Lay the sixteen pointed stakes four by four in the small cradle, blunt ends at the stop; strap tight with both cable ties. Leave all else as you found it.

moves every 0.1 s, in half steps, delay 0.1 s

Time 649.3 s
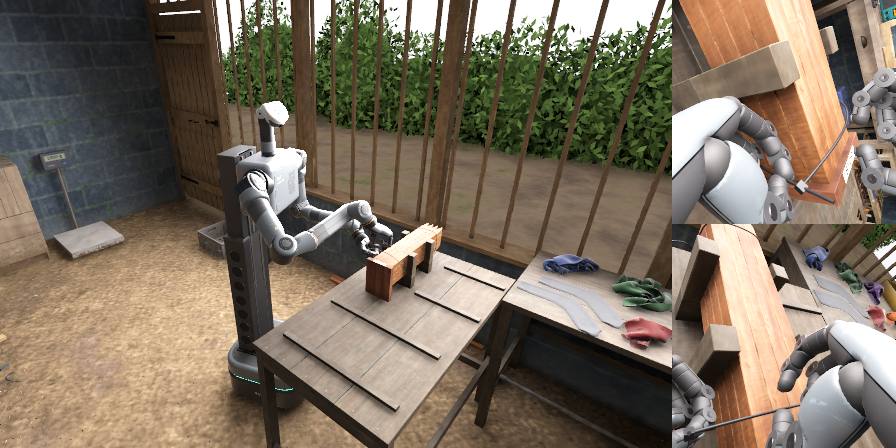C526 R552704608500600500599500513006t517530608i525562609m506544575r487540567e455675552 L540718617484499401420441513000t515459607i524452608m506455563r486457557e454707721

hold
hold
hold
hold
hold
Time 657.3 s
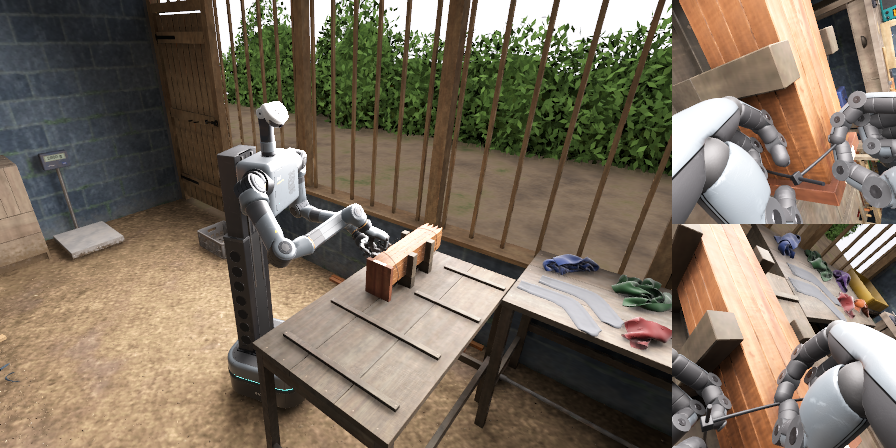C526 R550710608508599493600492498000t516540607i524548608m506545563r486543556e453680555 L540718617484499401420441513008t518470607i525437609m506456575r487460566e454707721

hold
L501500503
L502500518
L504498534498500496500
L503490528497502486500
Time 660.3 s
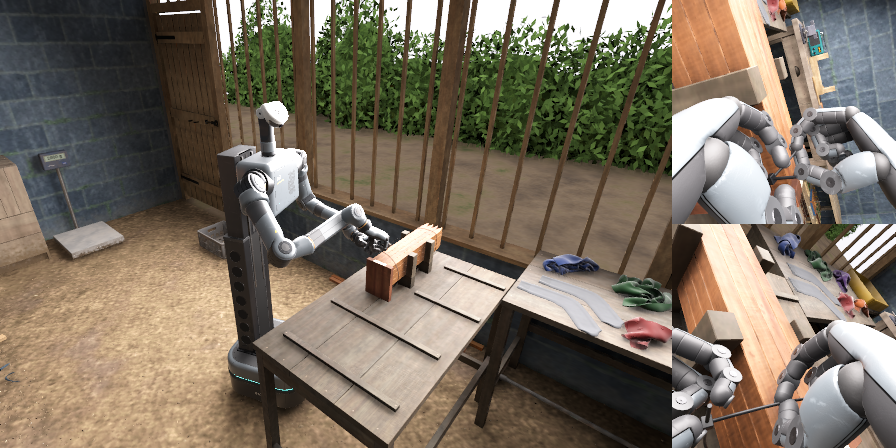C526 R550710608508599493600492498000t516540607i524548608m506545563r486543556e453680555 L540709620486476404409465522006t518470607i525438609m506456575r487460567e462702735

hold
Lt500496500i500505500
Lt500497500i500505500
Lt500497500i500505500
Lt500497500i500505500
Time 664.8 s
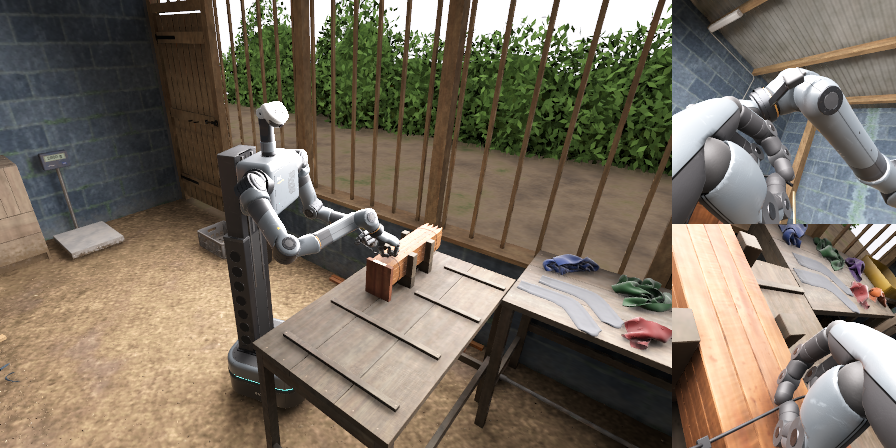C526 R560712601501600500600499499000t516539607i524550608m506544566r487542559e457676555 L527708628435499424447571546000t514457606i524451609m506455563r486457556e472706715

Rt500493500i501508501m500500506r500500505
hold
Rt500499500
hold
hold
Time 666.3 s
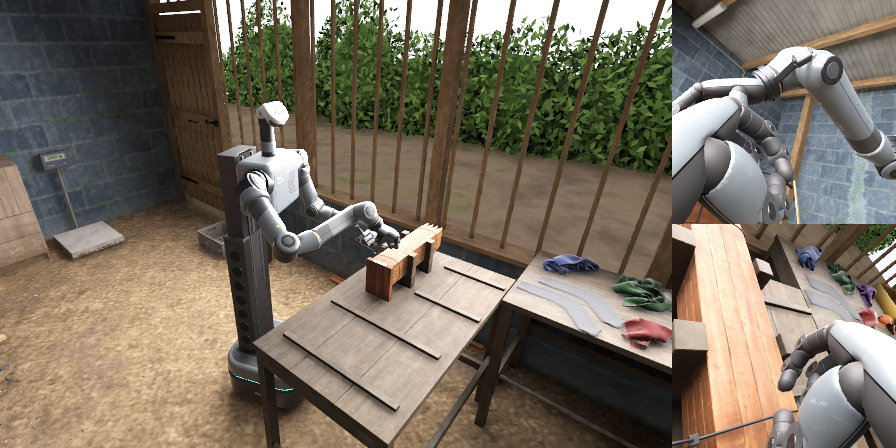C526 R558703603503600496599498517006t517530607i525562609m506544575r487541566e457672552 L527711627435512425457575550000t514457606i524452609m506455563r486457556e475705715

R484496516493464496500 L501530498511500455500
R484496516492464497500 L502530497510498456500
R484494513492466497500 L502528497513496456500
R489496509495474497500 L501528496513494456500
R493498507498482499500 L499528497510494456500
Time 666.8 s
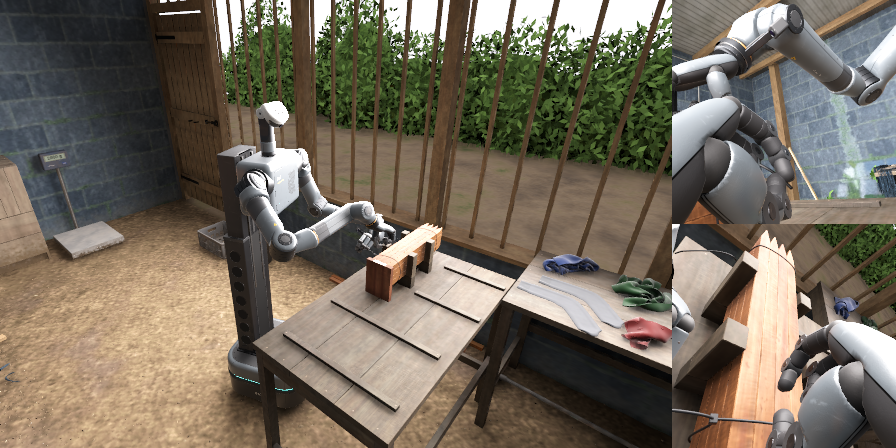C526 R554702607509599491587497549006t517530607i525562609m506544575r487541566e456669548 L529720627447546428490580559000t514457606i524452609m506455563r486457556e479703717

R495498504500490500500 L501528496508492455500
R499498502 L503530495507490454500
L504532493504490455500
L506534492500488457500
L508536491497486457500
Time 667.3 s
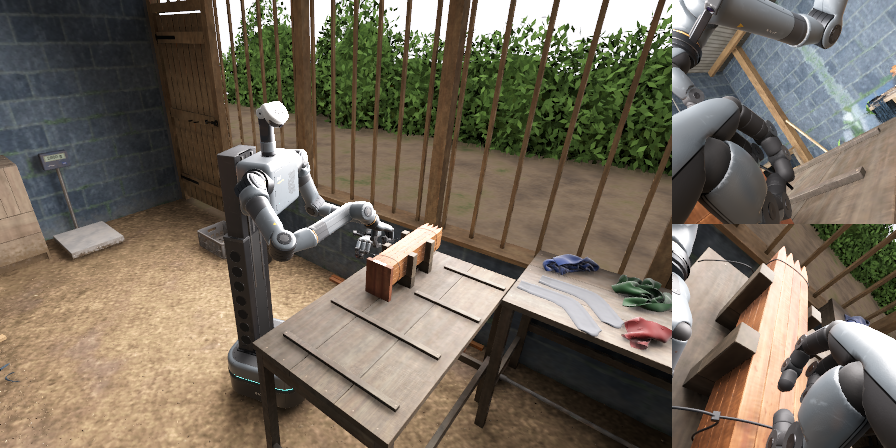C526 R553702608511599491582496557006t517530607i525562609m506544575r487541566e455668547 L530729625478567430518574565000t514457606i524452609m506455563r486457556e475704720

L508536491496488459500e474506502
L507528490495490468500e483504500
L504522493497492479500e485504497
L501512498499496490500
hold
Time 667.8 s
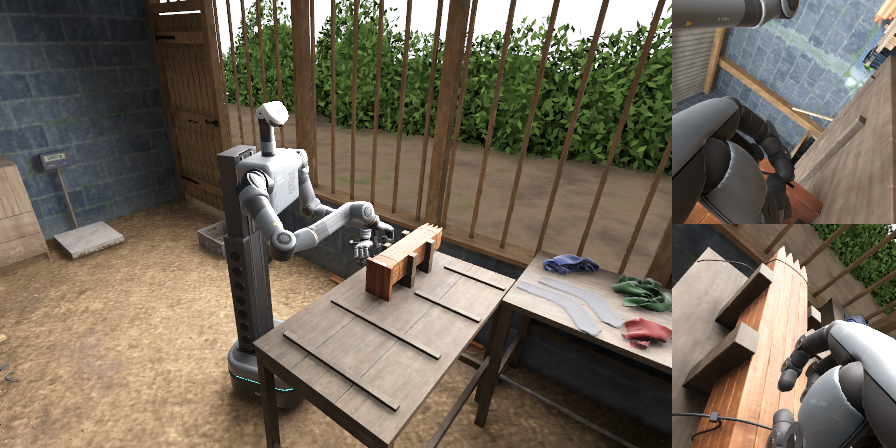C526 R553702608511599491582496556006t517530607i525562609m506544575r487541566e455668547 L534737623507568427535567565000t514457606i524452609m506455563r486457556e469706720

hold
L499502502500500500500
L499504502
L498504503
L495504504
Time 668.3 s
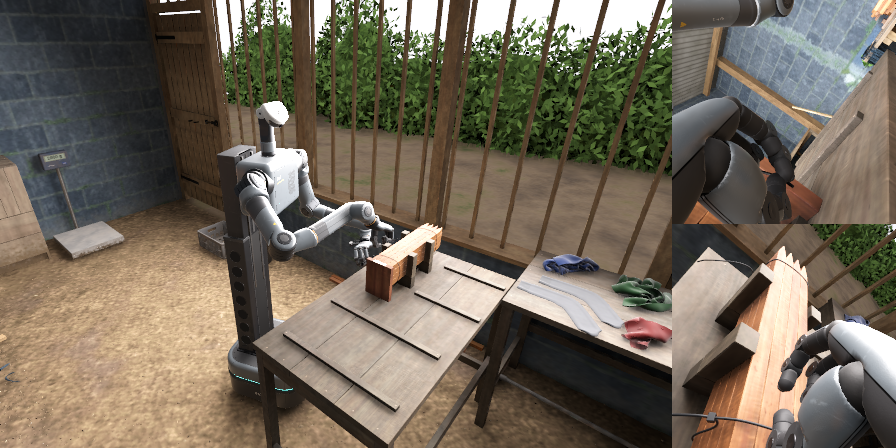C526 R553702608511599491582496556006t517530607i525562609m506544575r487541566e455668547 L534738623509568427536567566000t514457606i524452609m506455563r486457556e468706720

L495506504
L495506504
L495508504
L495508504
L494510506
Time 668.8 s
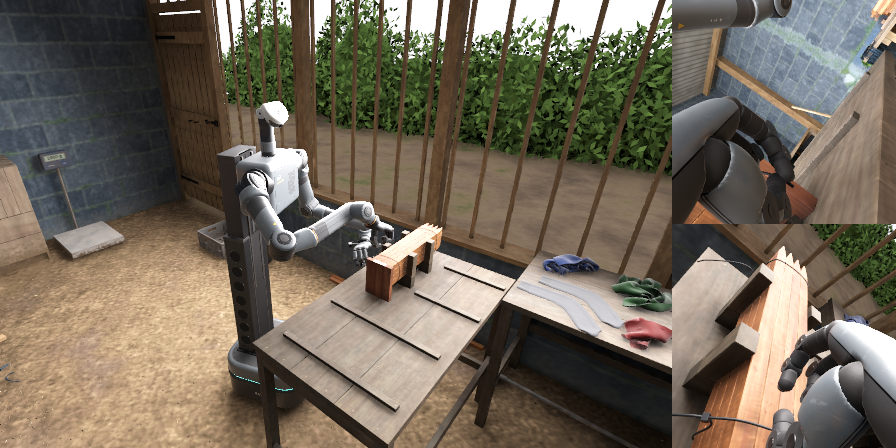C526 R553702608511599491582496556006t517530607i525562609m506544575r487541566e455668547 L533739624509567427536567566000t514457606i524452609m506455563r486457556e467706720

L494508506
L493508507
L493510507
L493510507
L491510506
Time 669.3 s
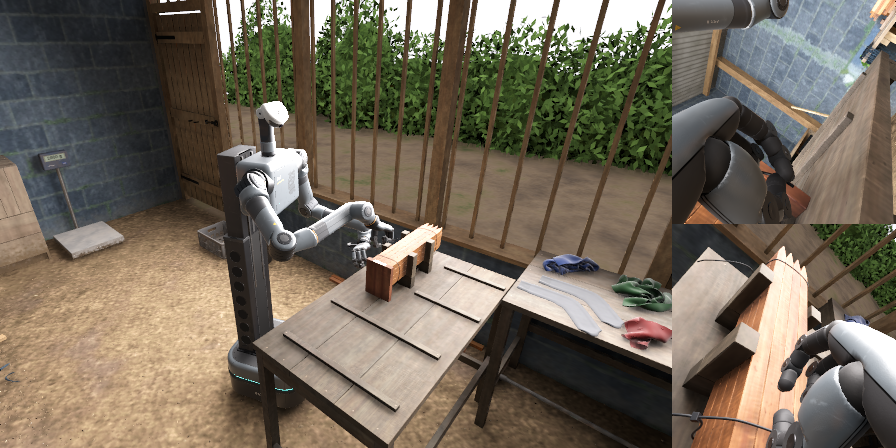C526 R553702608511599491582496556006t517530607i525562609m506544575r487541566e455668547 L531742625509568427536567566000t514457606i524452609m506455563r486457556e466706721

L491510506
L491510506
L493510507
L493510507
L490512508
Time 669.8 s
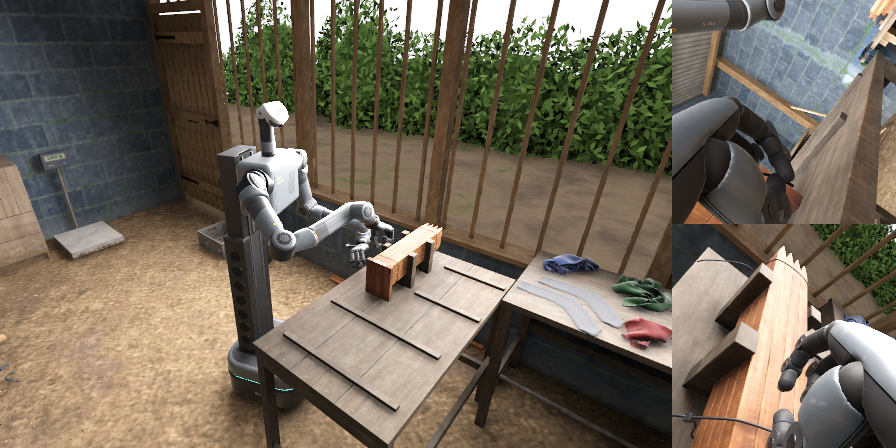C526 R553702608511599491582496556006t517530607i525562609m506544575r487541566e455668547 L530743626509567427536567565000t514457606i524452609m506455563r486457556e464706721

L489510509502498501500
L500500500500500500500
hold
hold
hold
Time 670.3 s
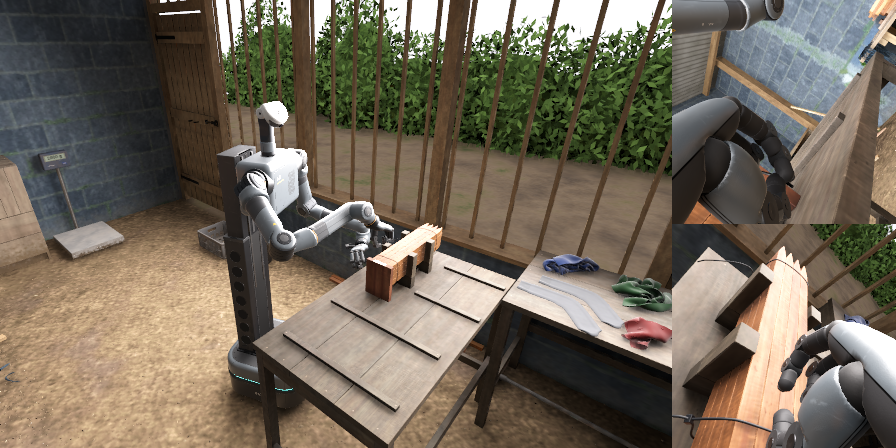C526 R553702608511599491582496556006t517530607i525562609m506544575r487541566e455668547 L529744627509567427536567566000t514457606i524452609m506455563r486457556e464706722

hold
hold
hold
hold
R499500502498500499500t500501500
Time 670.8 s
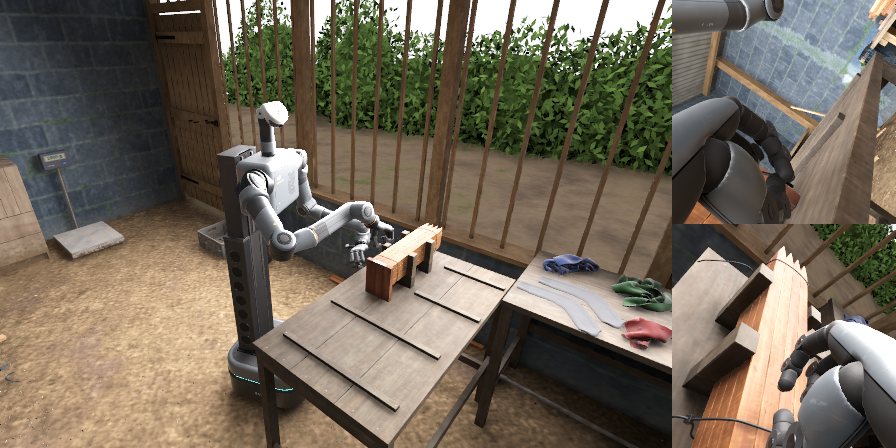C526 R553702608511599491582496556006t517530607i525562609m506544575r487541566e455668547 L529744627509567427536567565000t514457606i524452609m506455563r486457556e464706722

R494506506493498493500t500505500i500495500
R489512509486496488500
R483520515477496480500i500495500
R477526520469494474500t500502500i500495500
R474528524467494470500t500502500i500495500
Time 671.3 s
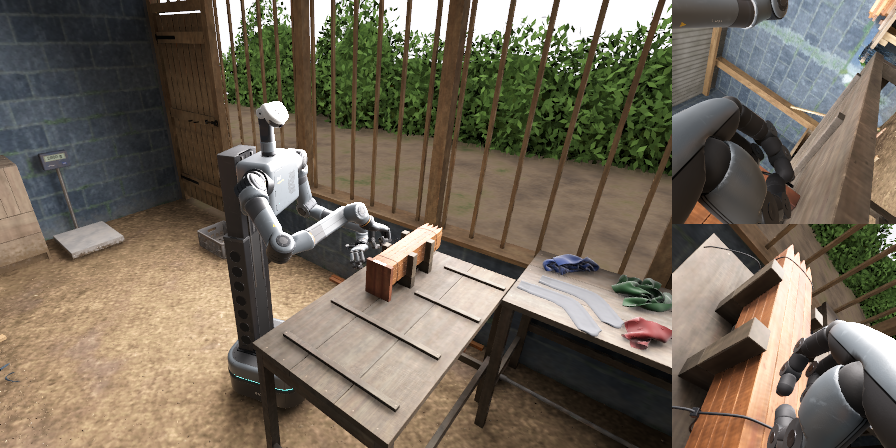C526 R550705610522595478581495559000t517535607i525557609m506544575r487541566e453671548 L529744627509567427536567565000t514457606i524452609m506455563r486457556e464706721

R473530523465494469500t500502500i500495500
R474532521465492469500t500503500i500496500
R476532522465492469500t500504500
R476532522464494468500t500504500
R477532520465494469500t500504500i500499500
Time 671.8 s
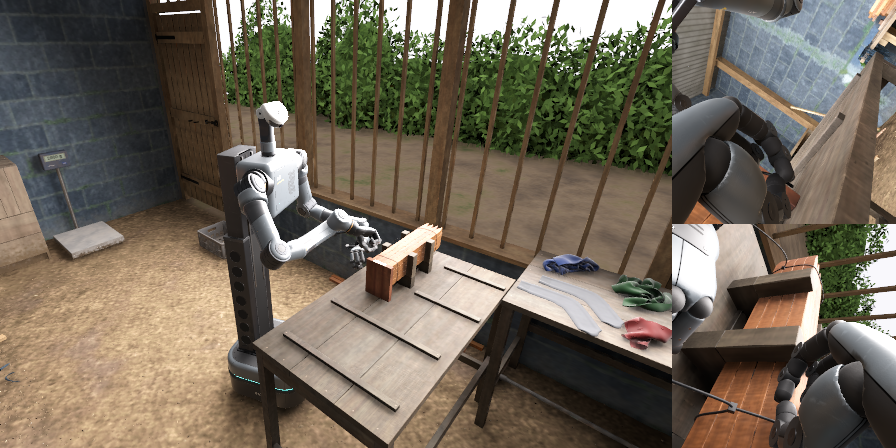C526 R544713615549573453575493566000t517538608i524551609m506544575r487541566e448680551 L529744627509567427536567565000t514457606i524452609m506455563r486457556e464706721

R484536513467494473500t500500499i500498499e489520512
R495538504474494478500t501502499i500497498m500500498r500500499
R505532496485496487500m500500497r500500497
R509522489m500500497 L499500502
R509510489t500502499m500500497r500500497 L498496503499502504500
